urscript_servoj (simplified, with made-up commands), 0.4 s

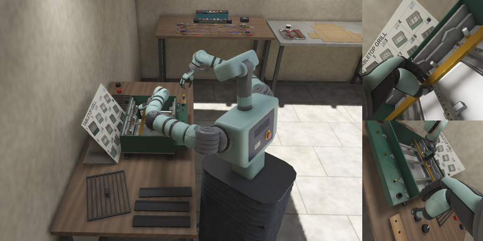R joints 71 60 -42 72 132 -93 -20, 596 -263 211, 0 0 -100, 34 94 0, 27, tips 12 20 104, 17 59 105, 3 59 105. L joints 89 23 -74 64 78 -112 136, 650 74 131, 7 6 -100, -76 -64 -9, 13, tips 14 -25 104, 18 -50 105, 4 -51 105. Torso joints 221. Base. Camera -458 1033 1176, 52 -61 -59, -76 -65 1
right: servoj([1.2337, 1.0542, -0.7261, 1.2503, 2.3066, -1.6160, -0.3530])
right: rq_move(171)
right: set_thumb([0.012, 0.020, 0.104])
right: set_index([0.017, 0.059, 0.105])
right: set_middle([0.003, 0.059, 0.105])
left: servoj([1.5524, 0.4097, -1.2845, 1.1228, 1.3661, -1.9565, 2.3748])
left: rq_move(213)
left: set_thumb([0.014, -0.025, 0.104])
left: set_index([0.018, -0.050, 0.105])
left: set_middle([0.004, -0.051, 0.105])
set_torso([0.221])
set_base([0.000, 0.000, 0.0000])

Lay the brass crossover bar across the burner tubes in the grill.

right: rq_move(170)
right: set_thumb([0.013, 0.019, 0.105])
right: set_middle([0.003, 0.058, 0.105])
left: servoj([1.5507, 0.4170, -1.2832, 1.1308, 1.3668, -1.9573, 2.3749])
left: rq_move(255)
left: set_thumb([0.014, -0.039, 0.100])
left: set_index([0.017, -0.041, 0.102])
left: set_middle([0.004, -0.047, 0.104])
set_base([0.000, 0.000, -0.0001])
